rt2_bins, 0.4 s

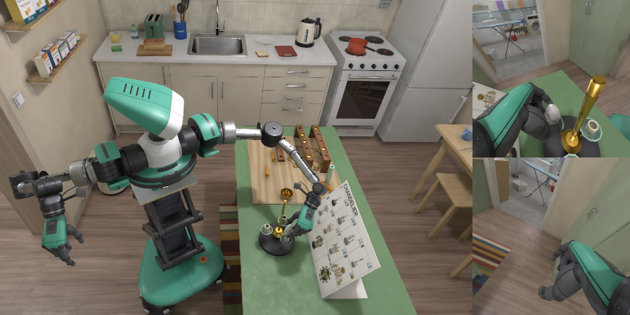R 329 -397 379, 12 22 -97, 87 -49 -1, 42, tips 15 8 124, 15 86 125, 6 44 75, -10 40 66, -21 39 59. L 497 362 158, -30 -41 -86, -82 58 1, 26, tips 15 -18 124, 15 -75 126, 6 -43 74, -10 -40 66, -22 -39 60. Base. Camera 1015 -260 1278, -62 40 -68, 52 86 4

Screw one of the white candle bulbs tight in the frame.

0 128 128 128 128 128 128 143 128 128 128 128 128 128 128 128 128 128 128 128 128 128 128 128 128 128 126 128 166 186 128 128 128 128 128 128 128 128 128 128 128 128 128 128 128 128 128 128
